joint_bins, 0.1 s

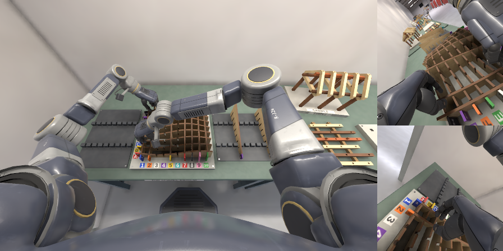R joints -6 87 -111 80 88 -31 -3, 378 199 108, 6 0 -100, 0 100 0, 16, tips 15 32 124, 24 62 125, 6 62 125, -9 40 66, -21 39 59. L joints 37 69 -74 52 100 -84 -80, 558 201 116, -5 0 -100, 0 100 0, 7, tips 15 -31 124, 15 -62 126, 7 -43 74, -10 -41 65, -21 -39 59. Torso joints 673. Base. Head 0 57. Camera 105 2 664, 54 0 -84, 0 -100 0

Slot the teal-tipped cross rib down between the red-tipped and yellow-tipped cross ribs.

135 136 133 136 134 123 126 42 128 128 128 128 128 128 128 128 128 128 128 128 128 128 128 130 138 122 131 139 127 133 19 128 128 128 128 128 128 128 128 128 128 128 128 128 128 128 128 128 128 128 128 128
